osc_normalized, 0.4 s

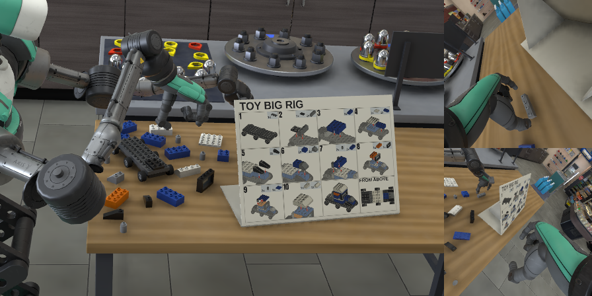R 500 -131 285, 0 0 -100, 96 28 0, 36, tips 15 12 112, 15 82 114, 6 43 74, -10 40 66, -21 39 59. L 756 219 55, 0 -2 -100, -100 -9 0, 51, tips 15 -2 124, 15 -92 125, 7 -43 75, -10 -40 66, -21 -39 60. Base. Camera 333 -1534 969, 16 88 -46, 99 -13 8

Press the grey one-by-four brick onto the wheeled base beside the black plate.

[0.000, 0.000, 0.000, 0.000, 0.000, 0.000, 0.23, 0.000, 0.000, 0.000, 0.000, 0.000, 0.000, 0.000, 0.000, 0.000, 0.000, 0.000, 0.000, 0.000, 0.000, 0.000, -0.010, -0.002, -0.053, 0.000, 0.000, 0.000, -0.05, 0.000, 0.000, 0.000, 0.000, 0.000, 0.000, 0.000, 0.000, 0.000, 0.000, 0.000, 0.000, 0.000, 0.000, 0.000, 0.000, 0.000, 0.000]
